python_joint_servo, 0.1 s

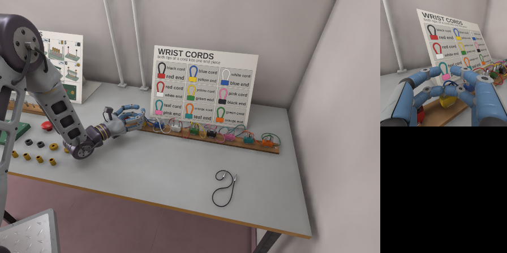R joints -57 46 128 39 -85 86, 774 424 73, 95 31 -1, 31 -95 1, 15, tips 18 -11 141, 18 20 144, -18 9 131, -18 -9 131. Torso joints 300. Camera 601 -259 622, 38 63 -67, 87 -49 3
arm.servo_j([-1.001, 0.804, 2.235, 0.688, -1.482, 1.493])
arm.gripper.move(0.015)
arm.move_thumb(0.018, -0.011, 0.141)
arm.move_index(0.018, 0.020, 0.144)
arm.move_middle(-0.018, 0.009, 0.131)
arm.move_ring(-0.018, -0.009, 0.131)
torso.move(0.300)

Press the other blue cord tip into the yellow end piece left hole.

arm.servo_j([-1.001, 0.814, 2.232, 0.687, -1.485, 1.498])
arm.move_middle(-0.018, -0.018, 0.110)
arm.move_ring(-0.018, 0.018, 0.110)
